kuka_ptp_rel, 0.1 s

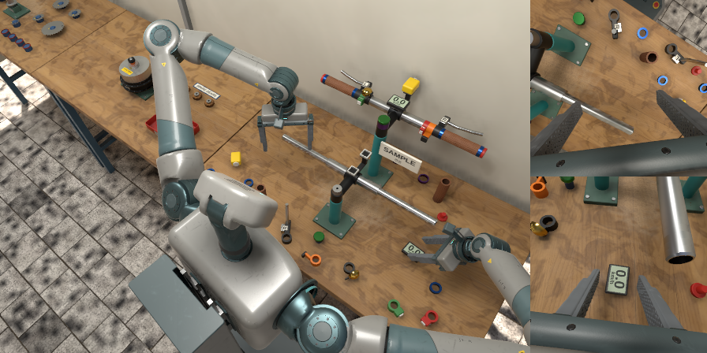R joints 102 59 -123 111 -59 43 -60, 532 -225 63, -1 58 -82, 100 2 0, 65. L joints 137 49 -123 130 -64 76 -66, 439 245 258, 0 -1 -100, -71 71 0, 128. Torso joints 713. Base. Camera -110 -372 1279, 34 47 -82, 73 -68 -9

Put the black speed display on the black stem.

R: PTP_REL {A1 -0.64, A2 -0.56, A3 -0.56, A4 -0.17, A5 -0.27, A6 -1.16, A7 -0.13}
L: PTP_REL {A1 0.00, A2 0.00, A3 -0.01, A4 0.06, A5 -0.03, A6 -0.03, A7 0.06}
